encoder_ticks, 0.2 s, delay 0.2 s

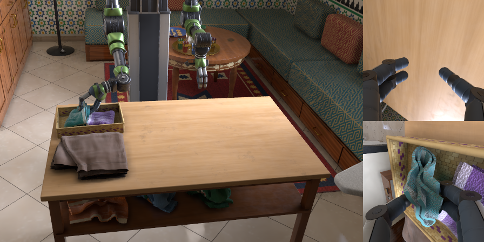R joints -5 6 55 -90 -78 -62, 495 -391 69, 18 -67 -72, -19 69 -70, 11, tips 0 -13 145, 12 15 146, -12 14 146. L joints -2 -13 109 0 -106 1, 429 211 142, 50 -1 -87, -87 1 -50, 47, tips 0 33 146, 12 -31 147, -12 -32 147. Torso joints 778. Base. Camera 2204 -292 1036, -83 19 -52, 19 98 5
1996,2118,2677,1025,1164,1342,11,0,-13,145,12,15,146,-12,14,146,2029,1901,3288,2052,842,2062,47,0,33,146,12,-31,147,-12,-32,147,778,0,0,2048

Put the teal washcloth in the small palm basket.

1999,2119,2672,1022,1169,1347,0,0,-11,144,12,13,146,-12,12,145,2030,1901,3288,2052,842,2062,48,0,33,146,12,-31,147,-12,-32,147,778,0,0,2048
